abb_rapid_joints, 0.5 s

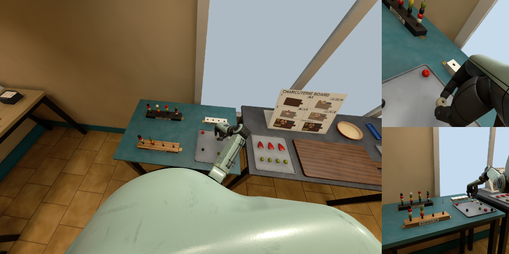R joints 55 16 84 32 -81 -48, 491 -364 95, 1 12 -99, 100 -7 0, 6, tips 20 37 148, 22 72 150, 8 52 83, -13 48 73. Torso joints 779. Base. Camera 97 -24 927, 53 -19 -83, -34 -94 0
MoveAbsJ [54.8,16.3,84.4,32.5,-81.1,-47.6], vmax, fine, tool0;
g_MoveTo 6.3;
Set_thumb [19.8,36.8,148.2];
Set_index [21.6,72.1,149.5];
Set_middle [8.1,52.2,82.6];
Set_ring [-13.2,48.4,72.9];
Set_torso [778.7];
Set_base [0.0,0.0,0.0];

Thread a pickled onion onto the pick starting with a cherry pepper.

MoveAbsJ [42.5,8.2,102.0,27.5,-83.9,-32.3], vmax, fine, tool0;
g_MoveTo 0.0;
Set_thumb [20.4,47.8,145.5];
Set_index [23.0,62.8,146.5];
Set_middle [8.1,52.4,76.8];
Set_ring [-13.2,50.1,68.5];
Set_base [-0.1,0.0,0.0];
